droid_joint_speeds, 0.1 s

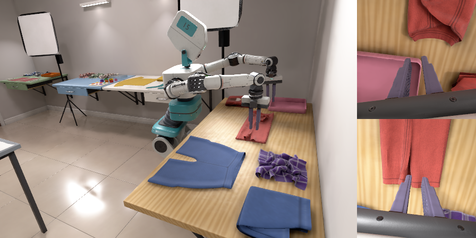R joints 115 46 -114 86 -73 86 -42, 516 -290 854, 0 0 -100, 98 -21 0, 22. L joints 108 15 -109 55 -69 86 -46, 605 139 868, 5 0 -100, -99 -12 -5, 22. Torso joints 213. Base. Camera 536 -1415 1369, -34 86 -38, 94 34 -8

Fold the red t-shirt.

[0.08, 0.31, -0.02, 0.21, -0.08, 0.03, 0.08, 0.83, 0.00, -0.02, 0.01, 0.00, 0.00, 0.00, -0.03, 0.83, 0.000, 0.000, 0.000, 0.14]
